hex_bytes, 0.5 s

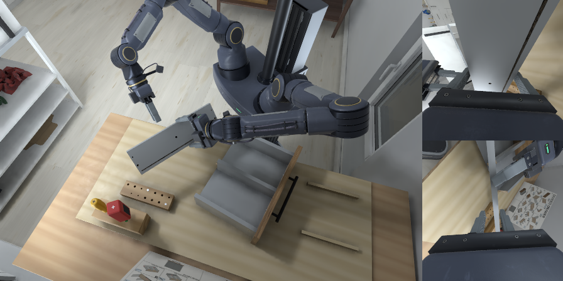R -206 709 513, 36 77 -53, 42 -64 -64, 32. L -104 771 489, -73 60 32, 40 75 -52, 100. Base. Camera 988, -1 86 51, 100 2 0

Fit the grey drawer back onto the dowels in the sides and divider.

8027F97F5800800800B588287CF83784F81582D2F3800800800
